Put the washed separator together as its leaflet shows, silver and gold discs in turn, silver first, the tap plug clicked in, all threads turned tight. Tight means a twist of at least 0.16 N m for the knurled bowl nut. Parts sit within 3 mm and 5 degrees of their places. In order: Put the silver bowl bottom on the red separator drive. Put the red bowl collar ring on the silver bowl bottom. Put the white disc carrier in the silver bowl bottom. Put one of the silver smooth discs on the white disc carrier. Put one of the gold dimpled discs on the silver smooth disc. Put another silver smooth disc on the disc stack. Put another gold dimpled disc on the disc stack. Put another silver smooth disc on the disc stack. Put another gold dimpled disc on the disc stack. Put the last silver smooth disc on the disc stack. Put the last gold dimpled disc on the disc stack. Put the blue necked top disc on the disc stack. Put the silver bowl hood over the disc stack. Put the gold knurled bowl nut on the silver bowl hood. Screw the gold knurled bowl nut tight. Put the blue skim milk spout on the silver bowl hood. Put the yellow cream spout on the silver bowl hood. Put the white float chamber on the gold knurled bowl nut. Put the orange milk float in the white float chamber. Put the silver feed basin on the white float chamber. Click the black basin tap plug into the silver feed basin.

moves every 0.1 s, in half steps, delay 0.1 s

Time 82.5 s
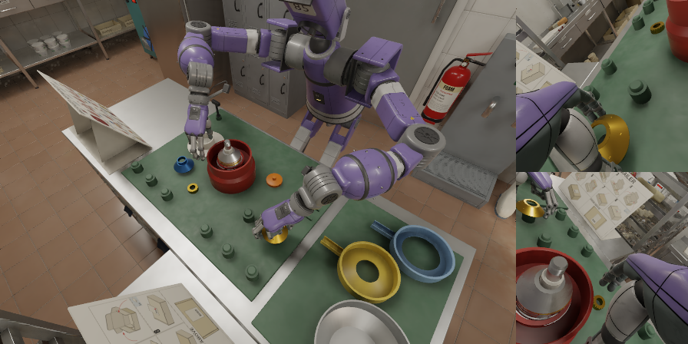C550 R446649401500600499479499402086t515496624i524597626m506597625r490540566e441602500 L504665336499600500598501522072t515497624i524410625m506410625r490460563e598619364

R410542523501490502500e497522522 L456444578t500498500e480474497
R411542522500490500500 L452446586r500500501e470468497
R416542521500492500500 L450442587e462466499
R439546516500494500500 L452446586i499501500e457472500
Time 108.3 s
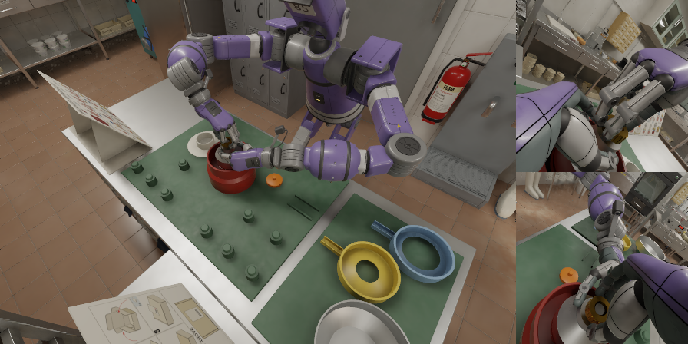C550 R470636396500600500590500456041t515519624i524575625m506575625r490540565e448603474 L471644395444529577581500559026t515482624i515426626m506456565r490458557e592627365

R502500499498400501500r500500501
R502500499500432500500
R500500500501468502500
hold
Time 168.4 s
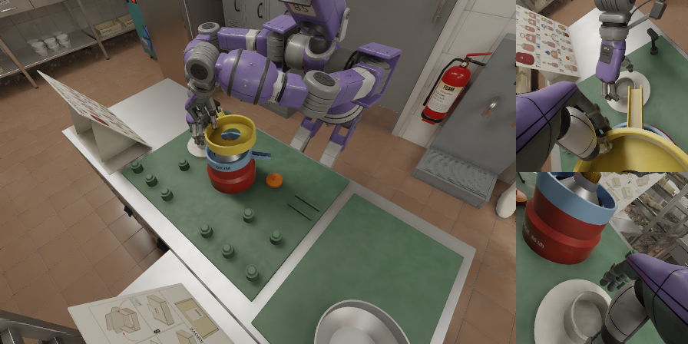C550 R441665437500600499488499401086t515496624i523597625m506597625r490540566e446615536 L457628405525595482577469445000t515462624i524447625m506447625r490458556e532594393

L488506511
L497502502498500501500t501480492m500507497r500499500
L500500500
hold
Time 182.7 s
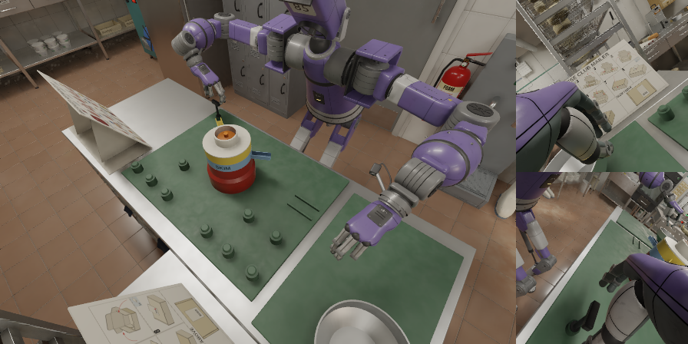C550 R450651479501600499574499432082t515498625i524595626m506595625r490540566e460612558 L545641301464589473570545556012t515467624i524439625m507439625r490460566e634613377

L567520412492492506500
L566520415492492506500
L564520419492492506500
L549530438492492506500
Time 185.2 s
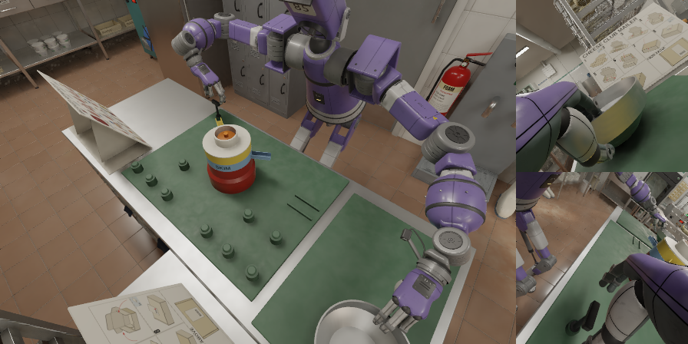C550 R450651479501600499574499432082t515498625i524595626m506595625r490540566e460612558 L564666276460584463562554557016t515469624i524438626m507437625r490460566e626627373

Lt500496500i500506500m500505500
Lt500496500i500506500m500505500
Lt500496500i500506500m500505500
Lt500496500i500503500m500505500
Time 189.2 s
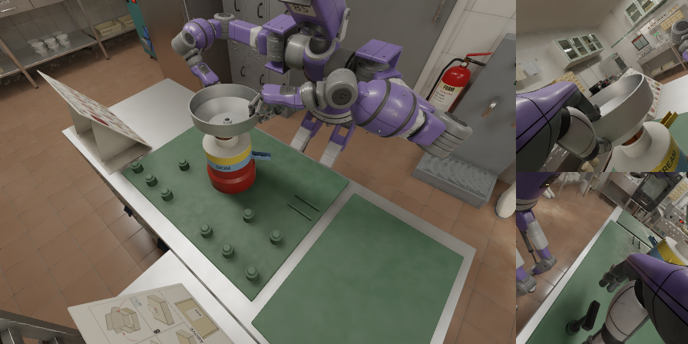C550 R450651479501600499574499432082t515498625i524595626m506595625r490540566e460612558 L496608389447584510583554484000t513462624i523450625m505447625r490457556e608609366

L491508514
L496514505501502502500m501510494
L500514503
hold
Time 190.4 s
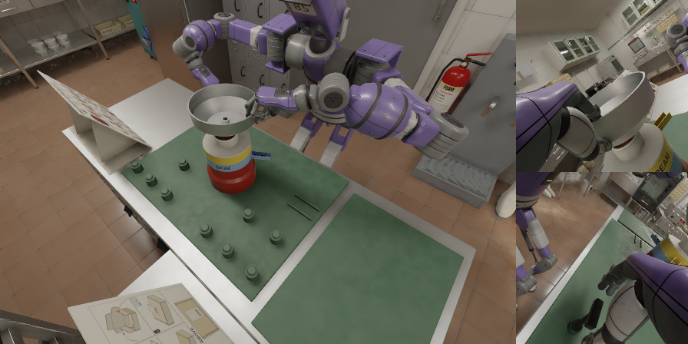C550 R450656479501600499574499433066t515506625i524587626m506586626r490540566e460612558 L494612390448584512583554483000t515462624i523449625m508447624r490457556e607610365

R501514502t500502500i500497500m500497500r500500501 L495506486502500499500
Ri500497500r500500501 L496504488502500499500
R500500500t500502500i500497500r500500501 L496504491
Ri500500499r500500499 L496502495
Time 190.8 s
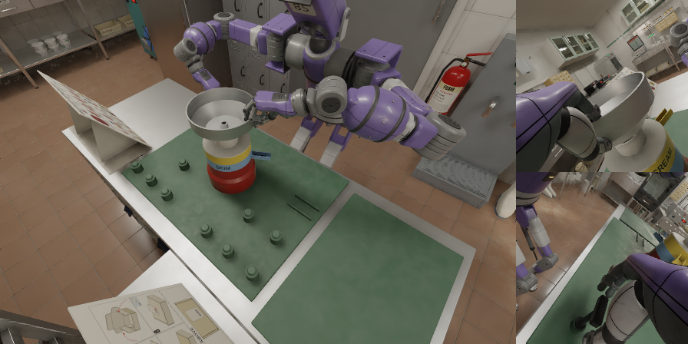C550 R450657479501600499574499433061t515509625i524586626m506584626r490540567e460612559 L493613387449585512584552483000t515462624i523449625m508447624r490457556e606611365

Rt500506500i500497500m500497500r500500498 L498500497
Rt500499500i500501500m500500499r500500499
Rt500503499i500497500m500498499
Rt500498500i500499500m500502500r500500501 Lt504479492m497511494
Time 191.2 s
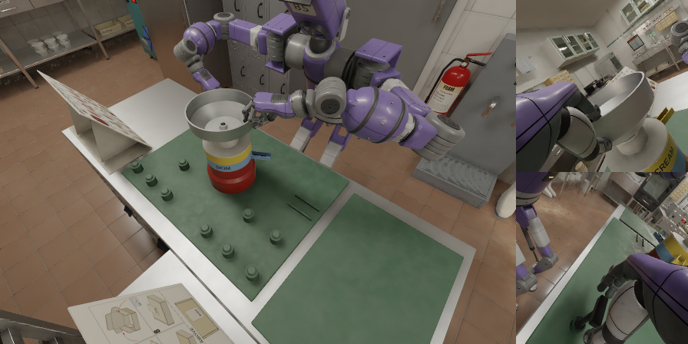C550 R450657479501600499574499433057t515511625i524584626m506582625r490540565e460612558 L493613387449585512584552483000t515462624i524449625m508447624r490457556e605611365

Rt500499500
L501500502500500500500
L501500502502500499500
L501498502502500499500
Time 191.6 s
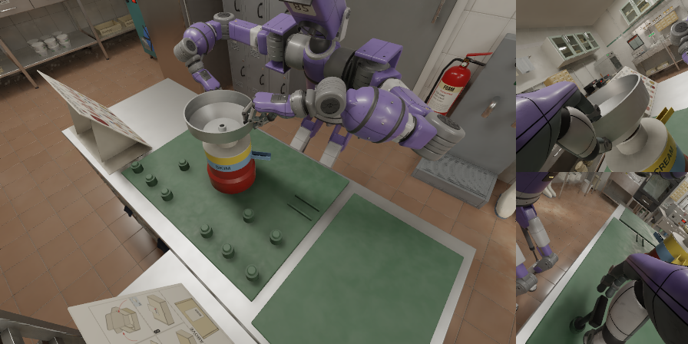C550 R450657479501600499574499433058t515510625i524583626m506584625r490540566e460612558 L493613387450586513584552483000t514462624i524449625m505448624r490457556e605611365

L501498502502500499500m500509495
hold
L500498500500500500500
L500498500
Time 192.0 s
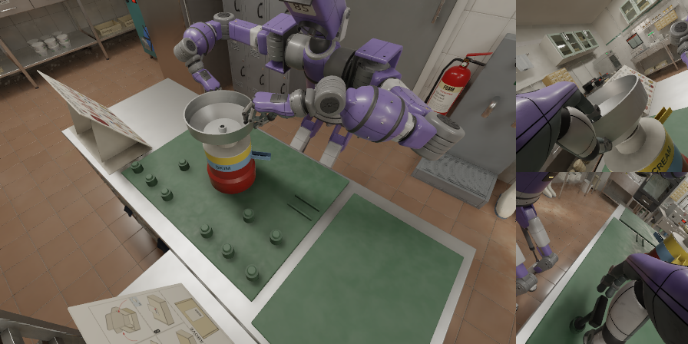C550 R450657479501600499574499433058t515510625i524583626m506584625r490540566e460612558 L493613387451586513585550483000t514462624i524449625m504448624r490457556e605611365

L500498500500500500500
hold
hold
L501498504
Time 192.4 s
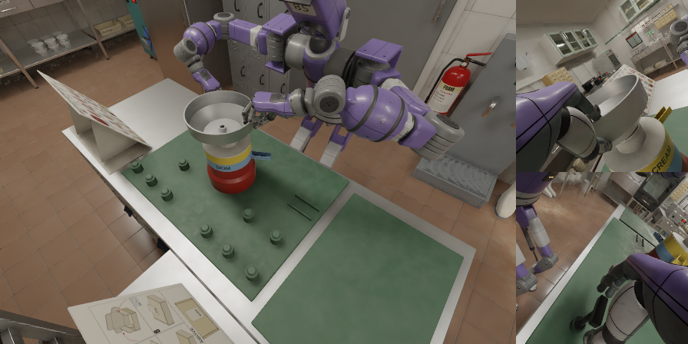C550 R450657479501600499574499433058t515510625i524583626m506584625r490540566e460612558 L493613387452587513585550483000t514462624i524449625m504448624r490457556e605611365

L502498506
L503498508500500500500
L503498508
L502496509499500498500
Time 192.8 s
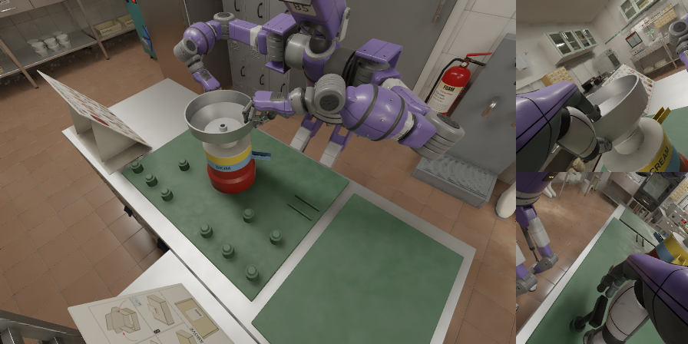C550 R450657479501600499574499433058t515510625i524583626m506584625r490540566e460612558 L493613388452587513585549483000t514462624i524449625m504448624r490457556e605610365

L502498509
L502498509
L502498506
hold
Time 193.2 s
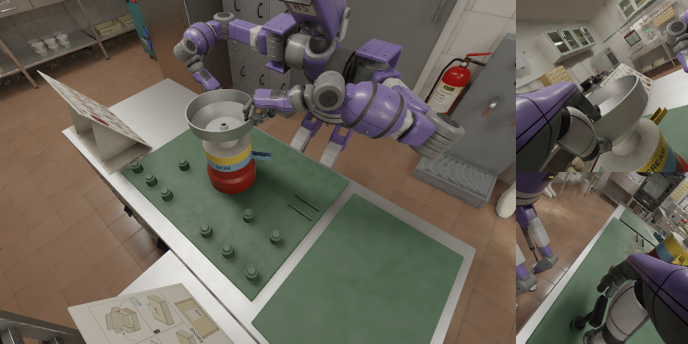C550 R450657479501600499574499433058t515510625i524583626m506584625r490540566e460612558 L493613390453588512586548483000t514462624i524449625m504448624r490457556e604609365

L500498500500500500500
hold
hold
L502506499501500502500
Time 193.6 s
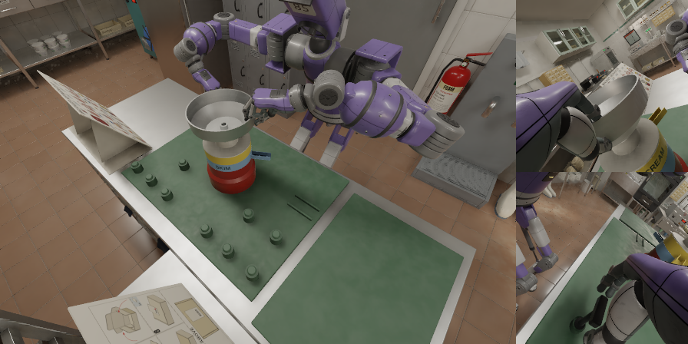C550 R450657479501600499574499433058t515510625i524583626m506584625r490540566e460612558 L493613390454588512586547483000t514462624i524449625m504448624r490457556e604609365

L503512500
L502516499
L500516500t503478491
hold
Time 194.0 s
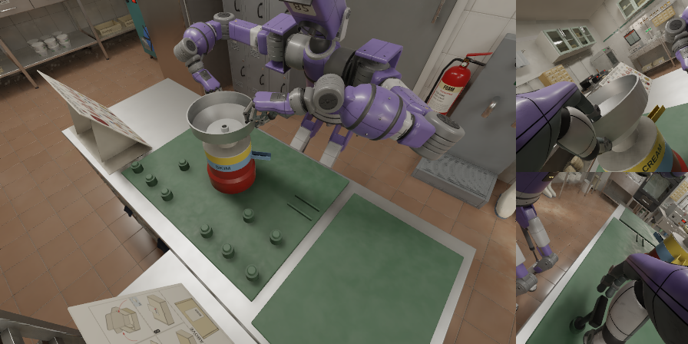C550 R450657479501600499574499433058t515510625i524583626m506584625r490540566e460612558 L494616390454588512586548483000t514462624i524449625m504448624r490457556e605611365

hold
hold
hold
Rt500502500i500497500m500497500 L500502500500500500500t503484494i499505498m501507497
Rt500508500i500492500m500492500 Lt501494498i500502499m500502499
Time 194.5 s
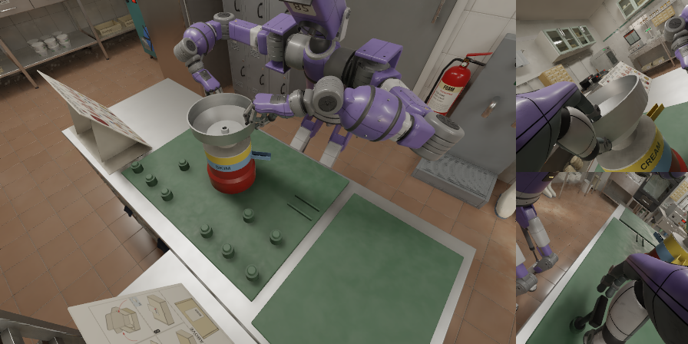C550 R450657479501600499574499433058t515510625i524583626m506584625r490540566e460612558 L494617390454588512586548483000t514462624i524449625m504448624r490457556e605611365

Rt500512500i500488500m500488500 Lt500501500i500499500m499500500
Rt500511500i500488500m500488500 Lt500501500i500499500m499499500
Rt500511500i500488500m500488500 L500502500t500502500i500498500m500498500
Rt500504499i500498499m500499499 Lt500502500i500497500m500498500
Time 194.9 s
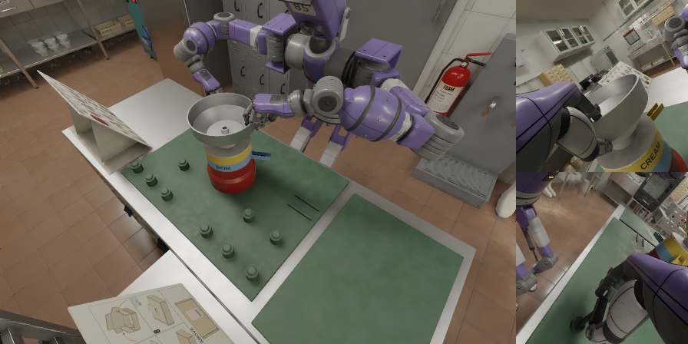C550 R450657479501600499574499433040t515518625i524573626m506573626r490540566e460612558 L494617390454588512586548483002t514464624i524448625m504446625r490457556e605611365

Rt501513497i499497498m500497498r500500497 Lt500506500i500492500m500494500r500501502
R500498500t502522495i498494498m499494497 L500496500t500508500i500488500m501491500r500501505
R500476500i498491498m499492497r500500497 L501476502t501505500m501492500r500503506
R500452497t501521495i499488498m500489497r500500497 L501456502m502495500r500502506
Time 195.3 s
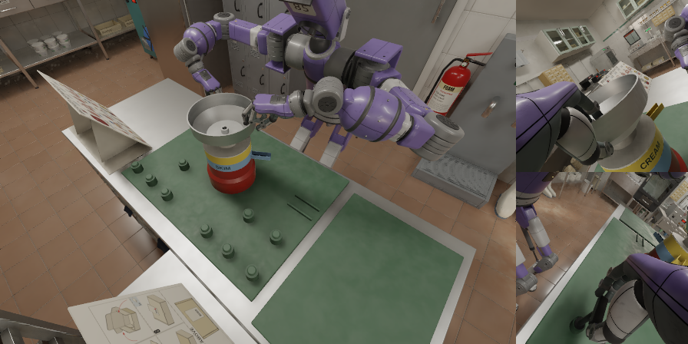C550 R450657479501600499574499433039t515520624i524573625m506574625r490540563e460612558 L494616390454588512586548483017t514471624i524438625m505439625r490458559e605611365

R504434479r500500497 L500440500r500501505e487468500
R510428460r500500497 L504442495m501499500
R514420442t501517496i498490498m500490497r500501497 L526458478r500500502
R516414431t501514497i498492498m500492497 L553482460
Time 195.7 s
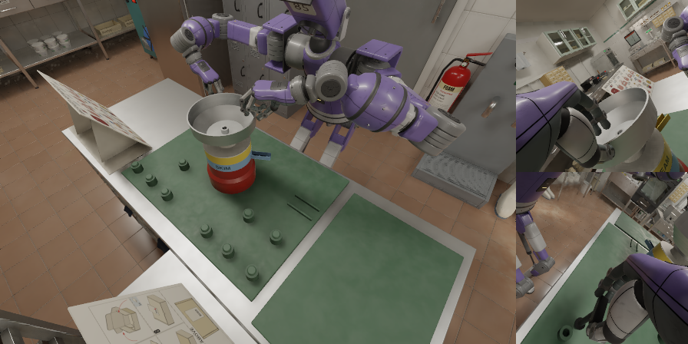C550 R451643474501600499574499433038t515520624i524572625m506573625r490540560e455611552 L494605390454588512586548483022t515472624i524435625m506435625r490460565e604606365

R518412424m500492498r500501497 L572498446r500500501
R519414426t501516497r500501498e458474421 L577508442e543512510
R518414427t501516497 L577512440e571518522
R518412427t501518497i499491499m500492498r500501499 L577512442e572510526
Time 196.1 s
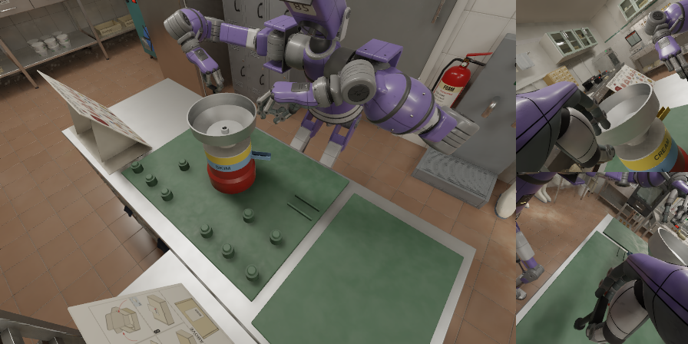C550 R455625459501600500574499433039t515519624i524572625m506573625r490542557e446606535 L509605379454588512586547483022t515472624i524434625m506435625r490460566e618610369

R519412426t501516497i499492499m500493498r500501499 L566508451
R518414427t501517497m500492498 L548510464
R516412425t501515497m500493498 L526506481
R516414425t501516497m500492498
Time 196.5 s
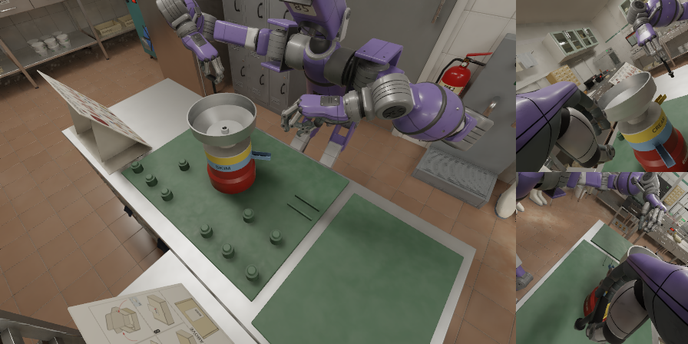C550 R459606443501600500574499433039t515519624i524572626m506573625r490543556e443596516 L521607370454588512586548483022t515472624i524435625m506435625r490460566e627611373

R518414427t501518496i499491498m500491497
R518416427t501521496i499490498m500490497
R518424421t501521495i499489498
R521440414e536446411
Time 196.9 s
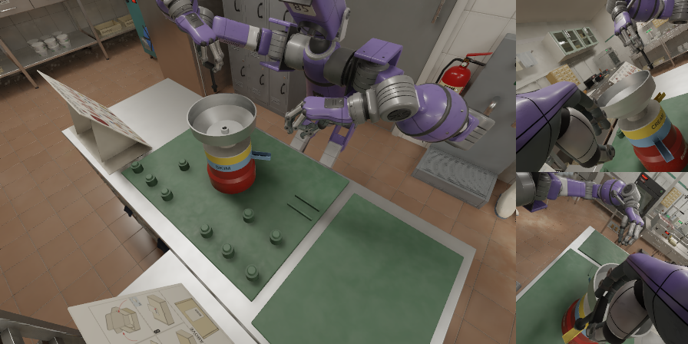C550 R463589428501600500574499433038t515519624i524572626m506573625r490543556e446585496 L521607370454588512586548483022t515472624i524434625m506435625r490460566e627611373

R524466402t501521495e540456410
R524490395e541472412
R524512395
R521526404
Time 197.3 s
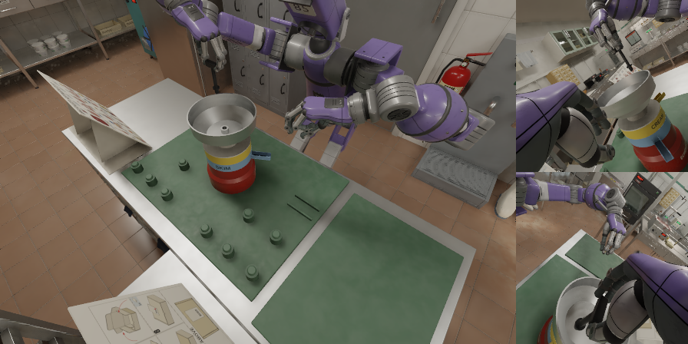C550 R468582407501600500574499433038t515519624i524572626m507573625r490543556e455578476 L521607370454588512586548483022t515472624i524434625m506435625r490460566e627611373

R513544438
R508558467
R500564490
R499556498t501515497i499492498m500493498e477530522
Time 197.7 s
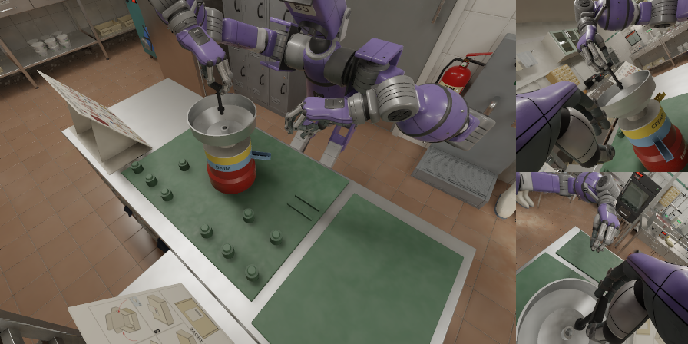C550 R471592396501600500574499433038t515519624i524572626m507573625r490543556e455584471 L521607370454588512586548483022t515472624i524434625m506435625r490460566e627611373

R500534500
R500512500
hold
R500500500
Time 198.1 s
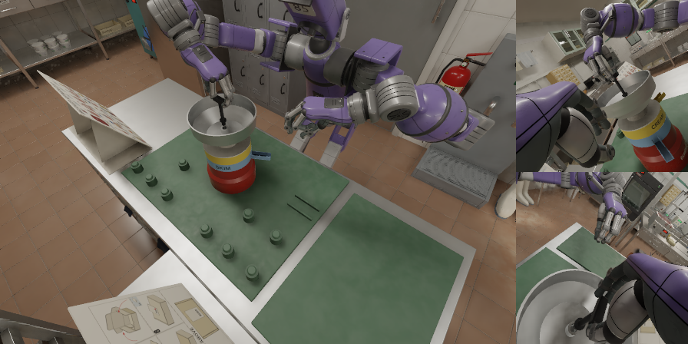C550 R471598396501600499574499433039t515519624i524572625m507573625r490543556e453586473 L521607370454588512586548483022t515472624i524434625m506435625r490460566e627611373

Rt501518496i498491498m500491497
R500506500500498500500t501521495i498490498m499490497
R502512499500496500500
R502518499
R500518500i499489498
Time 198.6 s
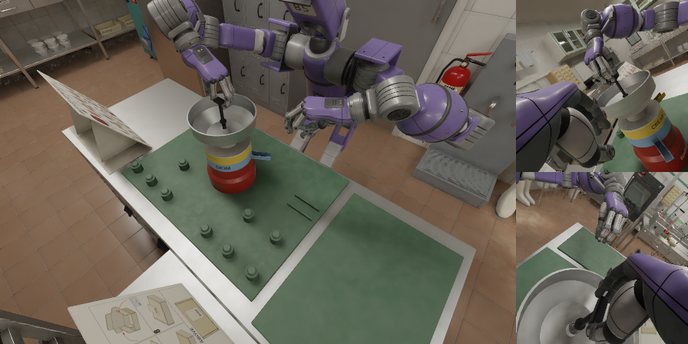C550 R471600395501600499575499434038t515519624i524572625m506573625r490543556e453587473 L521607370454588512586548483022t515472624i524434625m506435625r490460566e627611373

R500522500
R500522500
R500522500
R500518500i498495498m501487496
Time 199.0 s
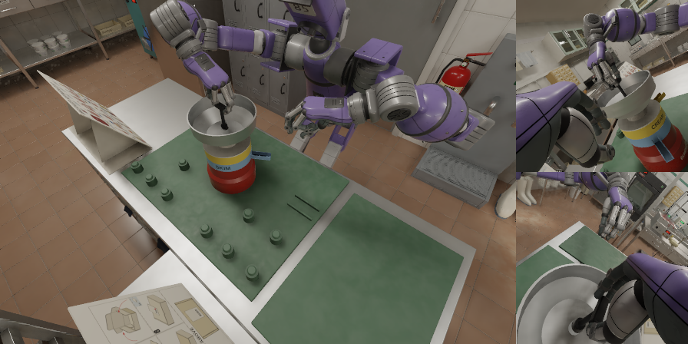C550 R471604395501600499575499434035t516521624i524568625m505574625r490543556e451590474 L521607370454588512586548483022t515472624i524434625m506435625r490460566e627611373

R500516500
R499518498t501522495i498495499m501486496
R499518498t501525493i499493498m500485495
Rt501528492i499492498m500484495
